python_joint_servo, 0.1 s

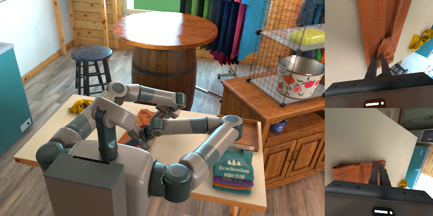R joints 89 29 -96 132 -112 43 -65, 431 98 23, 4 71 -71, 4 70 71, 7. L joints 102 -10 -114 63 -100 99 -107, 730 -2 33, 33 57 -75, -17 82 55, 15. Torso joints 528. Base. Camera -658 -340 1045, 82 18 -55, 23 -97 2
right.servo_j([1.559, 0.504, -1.674, 2.304, -1.959, 0.756, -1.137])
right.gripper.move(0.007)
left.servo_j([1.779, -0.168, -1.994, 1.099, -1.737, 1.722, -1.873])
left.gripper.move(0.015)
torso.move(0.528)
base.move(0.000, 0.000, 0.000)

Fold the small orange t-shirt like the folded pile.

right.servo_j([1.582, 0.503, -1.682, 2.304, -1.945, 0.746, -1.132])
right.gripper.move(0.020)
left.servo_j([1.789, -0.164, -1.989, 1.102, -1.732, 1.728, -1.878])
left.gripper.move(0.022)
torso.move(0.524)
